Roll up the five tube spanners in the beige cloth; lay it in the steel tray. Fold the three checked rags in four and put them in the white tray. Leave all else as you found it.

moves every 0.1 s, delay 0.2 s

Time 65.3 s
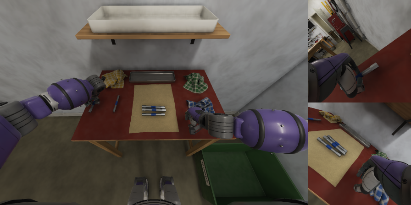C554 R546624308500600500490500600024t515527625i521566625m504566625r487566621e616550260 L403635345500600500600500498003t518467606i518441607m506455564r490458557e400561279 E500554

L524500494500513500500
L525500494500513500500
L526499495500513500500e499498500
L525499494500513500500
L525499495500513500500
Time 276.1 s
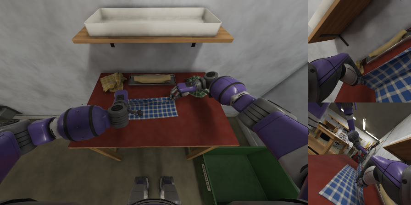C554 R529620342448585492416447486000t509543625i518548624m504555629r487547622e582569286 L459618337485591540517542411000t514463626i517449625m505453623r488453622e400571270 E500554

R503514486501493498500 L503517481504496499500
R504515487501493498500 L504518481504496499500
R504516488500493498500 L503519482504496499500
R504516489500494498500 L502519484504497499500
R503513491500495498500 L502517487503498499500
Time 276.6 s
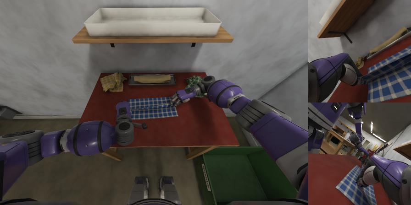C554 R531628335452587486417450475000t508543625i518547624m504555629r487547622e580570286 L461627327483587546525549416000t514463626i517449625m505453623r488453622e404579265 E500554

R502509494500496499500 L502513491502498499500e505506497
R501505497 L501506496
hold
hold
hold
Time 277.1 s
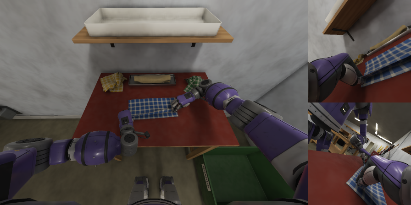C554 R532633331455587482419451468000t508543625i518547624m504555629r487547622e577572287 L462634322482585549529552420000t514463626i517449625m505453623r488453622e407583262 E500554

R501501499 L499501499
R502501497 L499502498
R503502495 L499503497
R503502495 L499502497
hold
R502500500 L499500499
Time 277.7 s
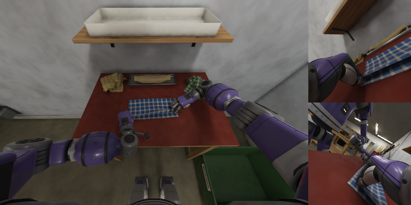C554 R532634329455587482419451468000t508543625i518547624m504555629r487547622e578572285 L461634321482585549529552420000t514463626i517449625m505453623r488453622e407583262 E500554

hold
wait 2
R501498500t509524491i502488495m501488493r500501500 L499499499t503474490i503515494m500502499r500499500
R501497499t508511496i503497498m501496495r500507501 L499497499t502486494i503506497m499495501r499493501
R501497499t507494500i502510501m500506497r499518502 Lt501502498i502491500m499485502r499486500
Rt507485499i502518501m500511497r500518500 Lt500510499i499486500m499482502r500483500
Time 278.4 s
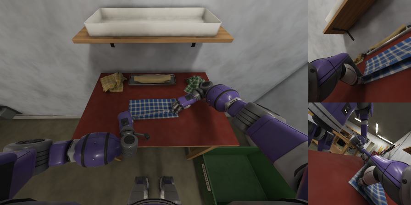C554 R533634329455587482419451468000t508543625i517547624m504555629r487547622e579572285 L461635320482585549529552420000t515463626i519449626m505453623r488453622e407583261 E500554

R501498500t508483500i501521501m500510498 L500498499t500512499i500483500m500483502
R501497499t504486499i502517499 L500497498i500489499m500491500r501492500
R502497497t501495500i501506500m500502500 L501497496t500504500i500496500m500497500r500497500
R504498495t499500500i501500500e511497496 L501498494
R507498494500501500500 L502498490m500501500
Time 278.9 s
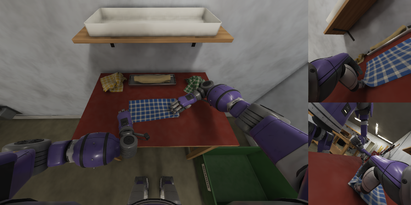C554 R533633328455588482418452468024t516527624i521567625m504567625r487566622e581572283 L461633320482585549529552420024t515472624i521433625m504433625r488435622e406583261 E500554

R511498493501502499500i500498500 L501497487i500501500
R513495492501503497500 L499495485498500499500
R515490491502504495500 L496491485495500498500
R516480493503505491500 L493481488491497497500
R516472496504506488500 L490472493488494496500e487486504
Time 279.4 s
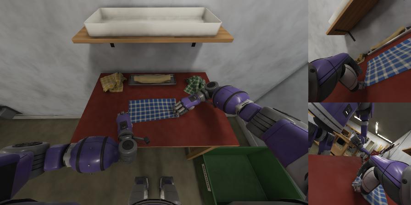C554 R537632325456589484417454470024t515527624i521567625m504567625r487566622e589571279 L461631314483586548529551419025t515473624i521433625m504433625r487433622e405583259 E500554

R514464503504507488500 L486464500488491494500e489484509
R511462507503507488500 L484462505488489494500e491484511
R505476506501504493500 L490476504492492497500
hold
hold
